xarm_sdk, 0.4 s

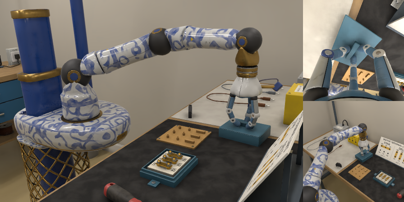R 656 131 48, 0 0 -100, -11 -99 0, 23, tips 0 -18 147, 17 10 147, -17 10 147. Base. Camera 900 -715 402, -55 78 -31, 83 56 -5
arm.set_servo_cartesian([656.1, 131.2, 48.4, 179.8, -0.3, -6.1])
arm.set_gripper_position(136)
arm.move_thumb(0.0, -18.3, 147.2)
arm.move_index(17.4, 9.9, 147.3)
arm.move_middle(-17.1, 10.0, 146.9)
base.move(0.0, 0.0, 0.0)

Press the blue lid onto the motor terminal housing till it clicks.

arm.set_servo_cartesian([655.7, 131.3, 46.7, 179.8, -0.1, -6.1])
arm.set_gripper_position(0)
arm.move_thumb(0.0, 0.4, 137.2)
arm.move_index(-4.0, -3.8, 134.4)
arm.move_middle(3.0, -3.4, 134.9)
